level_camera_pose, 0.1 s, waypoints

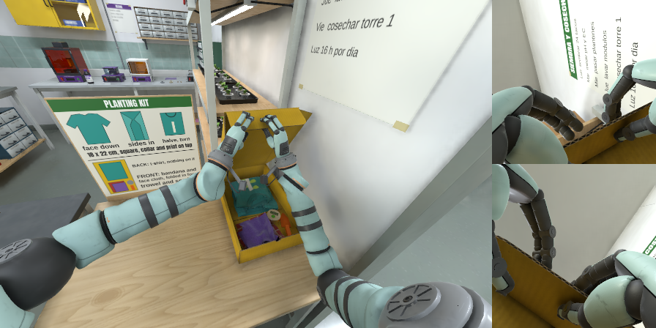R 60 192 480, -56 -32 76, 10 -94 -32, 0, tips 14 40 103, 18 51 103, 4 50 104. L 15 194 451, 39 1 92, -18 98 7, 37, tips 13 -15 104, 17 -64 106, 4 -64 105. Base. Head -27 30. Camera 1403, 3 58 81, 100 -5 0
R515548370444468576510406468000t500500500i500500500m500500500 L504549363539501592482598507037t500500500i500500500m500500500 B500500500 E500500

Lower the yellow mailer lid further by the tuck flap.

Rt502516492i500493496m500486493 L505548366539501592482598507037i501500499 B500500501 E503502
